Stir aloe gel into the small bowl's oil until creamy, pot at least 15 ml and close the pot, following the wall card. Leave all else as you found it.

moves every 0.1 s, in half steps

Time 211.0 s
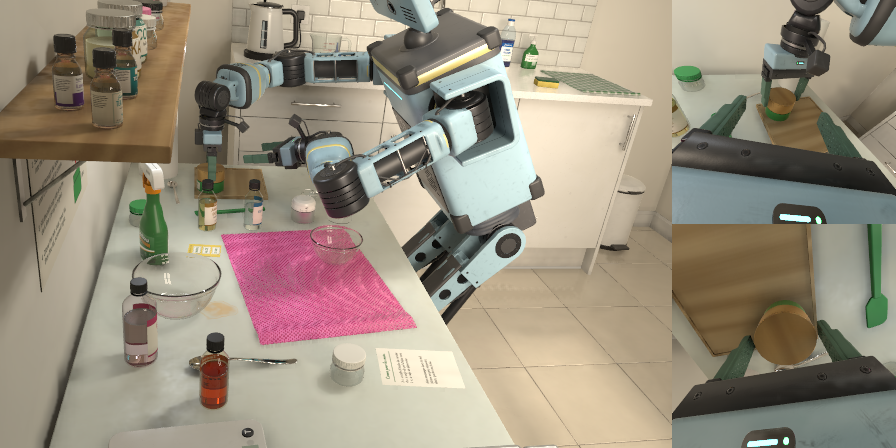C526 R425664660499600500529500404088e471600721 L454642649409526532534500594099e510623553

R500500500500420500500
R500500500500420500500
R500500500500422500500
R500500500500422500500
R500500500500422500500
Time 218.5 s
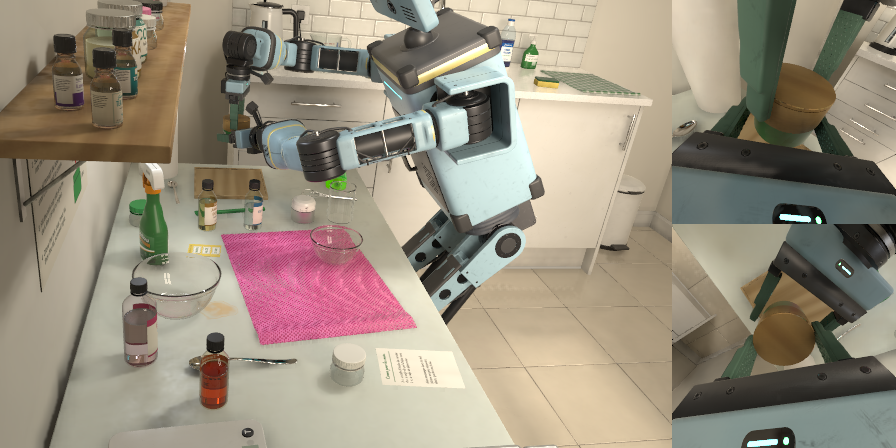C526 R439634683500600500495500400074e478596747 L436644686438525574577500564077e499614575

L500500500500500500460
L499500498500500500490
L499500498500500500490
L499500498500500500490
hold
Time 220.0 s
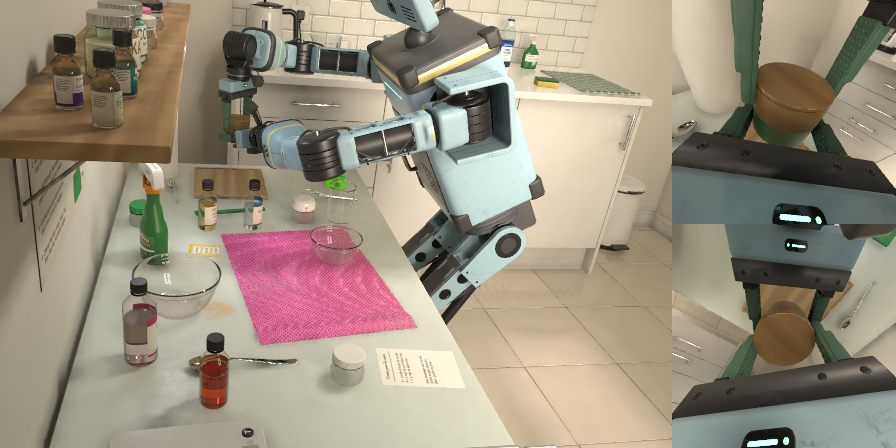C526 R439634682499600500444499417074e478597747 L436644686438525575577500564072e499614575

R501498502502550499500
R501498502502552499500
R501500502499552498500
R501500502500552500500e499500498
R501498502502552499500
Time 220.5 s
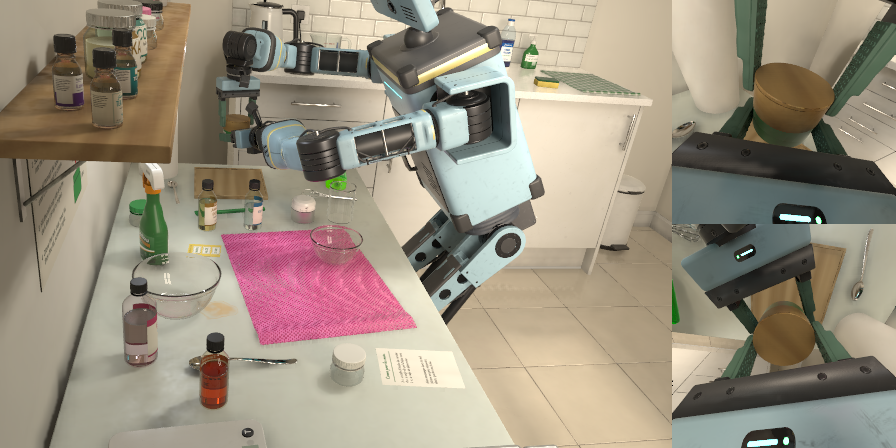C526 R439634682499600499413499451074e478598747 L436644686439525575578500563072e499614575

R501498502502540499500
R500500500500496500500 L500500500500500500500
hold
hold
hold
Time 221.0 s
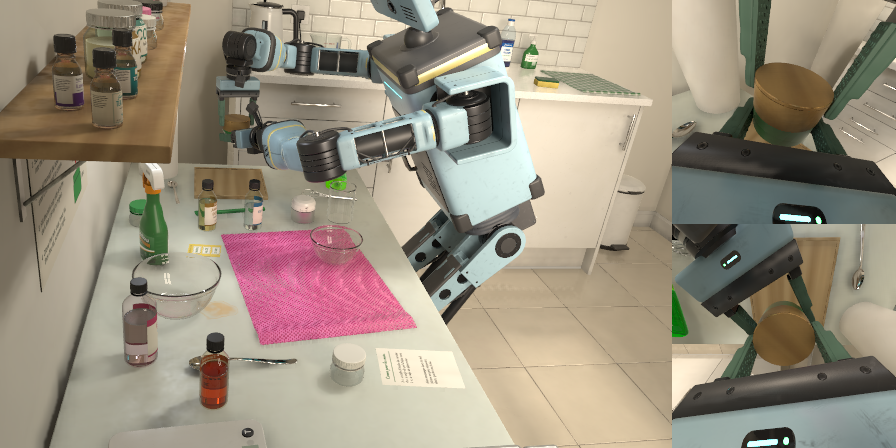C526 R438635683499600500409499459074e478598747 L436644686438525575577500564072e499614575

R502498499
R502498499500498500500
R502498499500516500500
R502500499500540500500
R499500498500538500500
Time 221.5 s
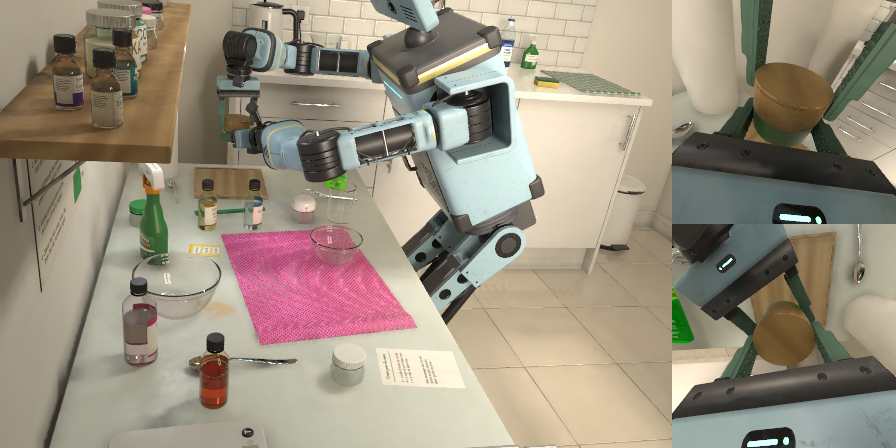C526 R439634683499600500404499471074e478598747 L436644686441525576579500561072e499614574

hold
R500498500498510501500
hold
hold
L496500498502492499528
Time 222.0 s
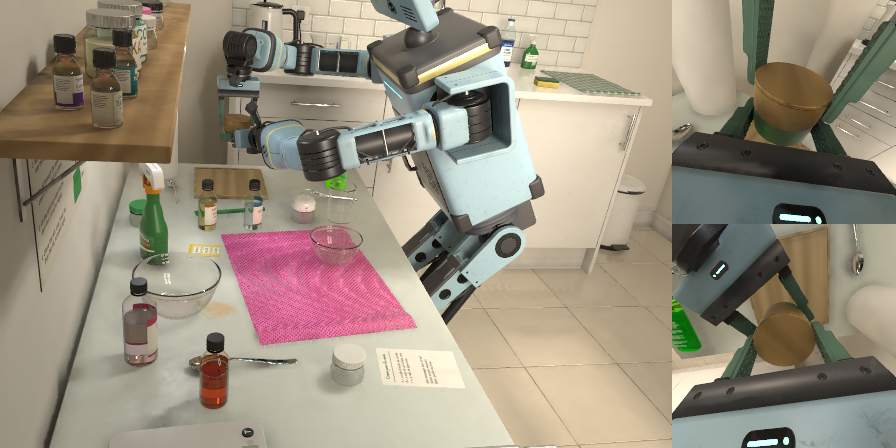C526 R439634683499600500403499476074e478598747 L436643687442525577580501560072e499613574

hold
hold
hold
L503500501
L519492478
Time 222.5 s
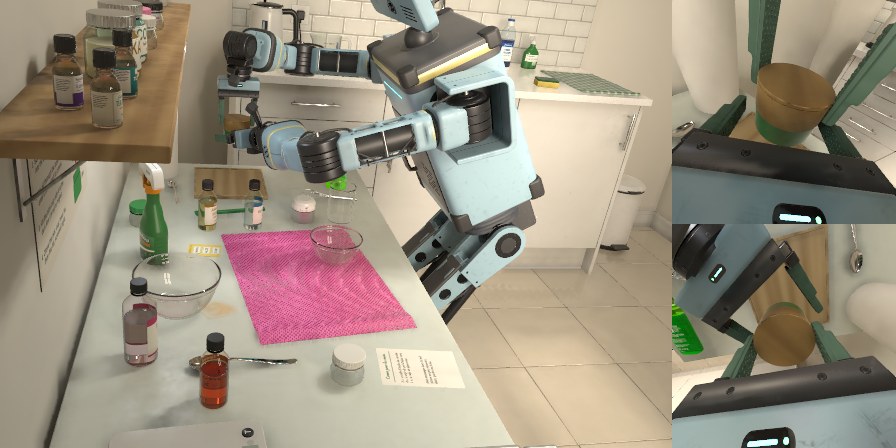C526 R439634683499600500402499479074e478598747 L436643686439524575578500563100e499614574

L540484451
L551476435496500498500
R501500497 L554476432492502495500e510448427
R490512485 L554474435487502491500e508422434
R480526468 L553474438483500485500e507400444
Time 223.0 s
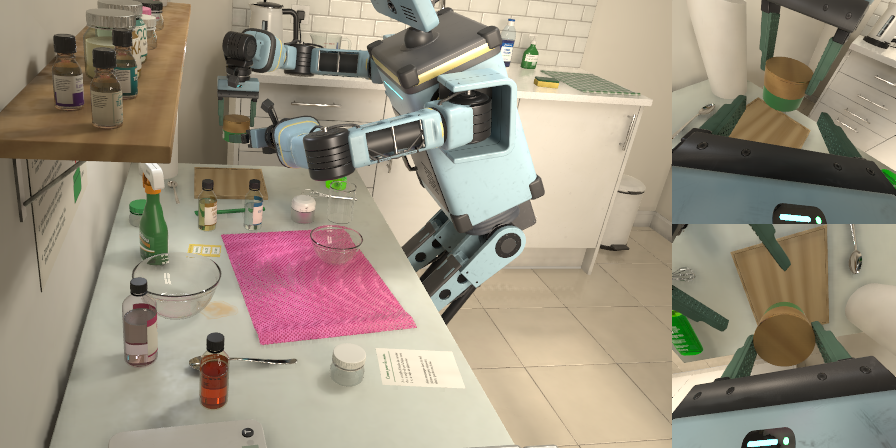C526 R438635681499600500402499479074e477599746 L449638670440531574578501563100e502604556

R474534459 L554474435478500481500e510380456
R474536459 L552474436475502480500e516366466
R474538459 L534482457481502486500
R474536459 L514494484
R473538461
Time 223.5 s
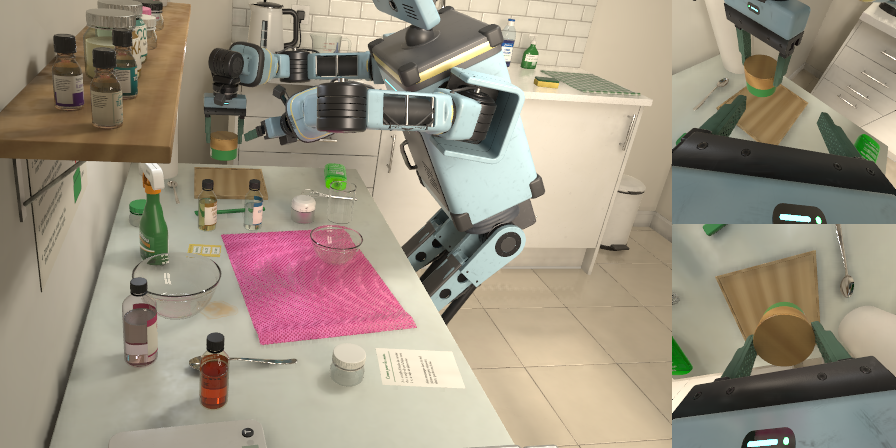C526 R431645670500600500402499479074e474602733 L459632658445549568578500563100e505580548

R471536459
R475538461 L500498500
R479540463
R484546475
R491552486
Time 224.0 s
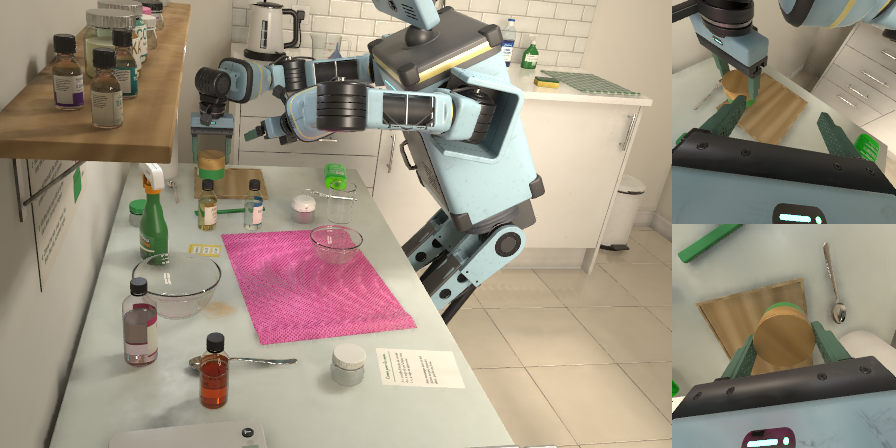C526 R424657660499600500402499479074e473606721 L459632657446549568578500563100e505579549

R498544497
R500524500
R500512500
R500512500
R500508500e497498502
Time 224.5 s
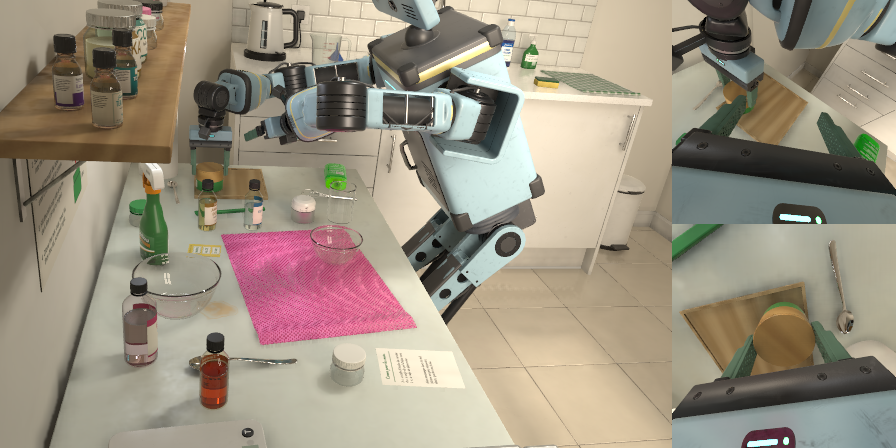C526 R424665660499600500402499479074e474610719 L459632658446549568578500563100e505579549

hold
hold
hold
R500502500500500500518
hold
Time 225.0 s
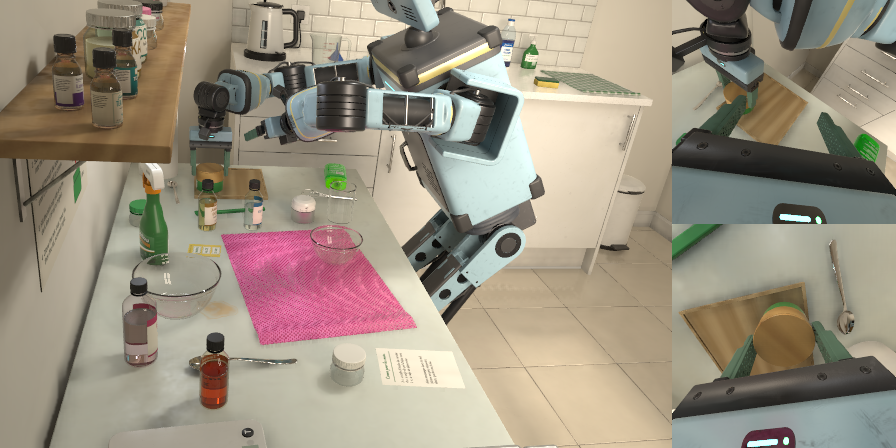C526 R424665660499600499402499479082e473609720 L459632658446549568578500563100e505579549

hold
hold
R500498500
R500474500
R500444500
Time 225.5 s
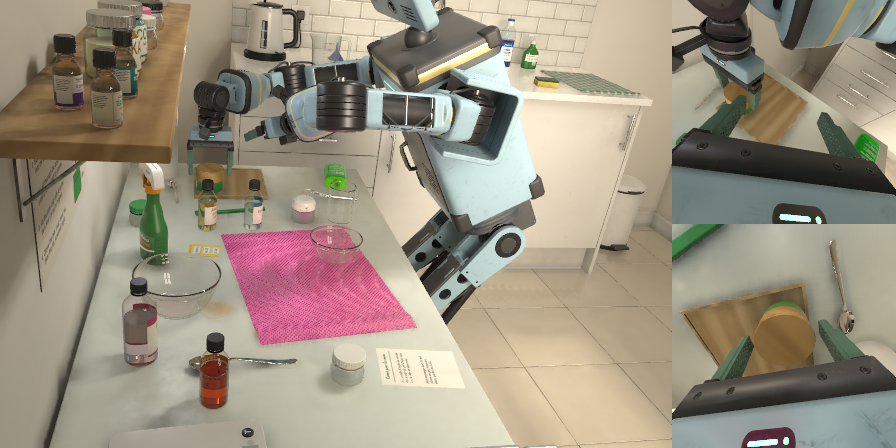C526 R424663660499600500402499479092e473609720 L459632658446549568578500563100e505579549

R500428500
R500426500
R500426500
R500426500
R500426500e493458497
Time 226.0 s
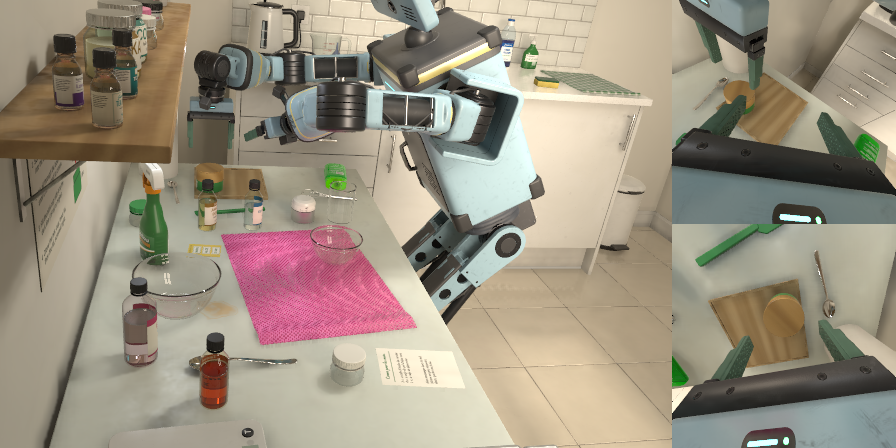C526 R424643660499600499402499479092e471600720 L459632658446549568578500563100e505579549

R500428500e493458493
R500452500e497472495
hold
hold
hold
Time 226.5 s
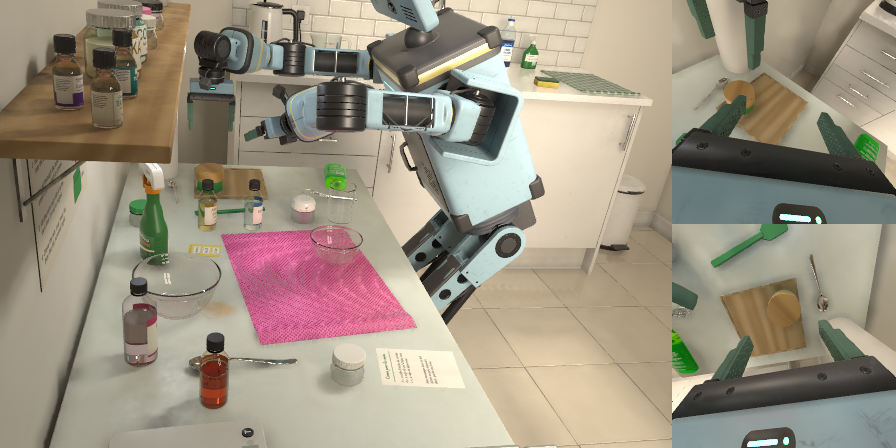C526 R424632660499600500402499479092e471594720 L459632658446549568578500563100e505579549

hold
hold
hold
hold
hold
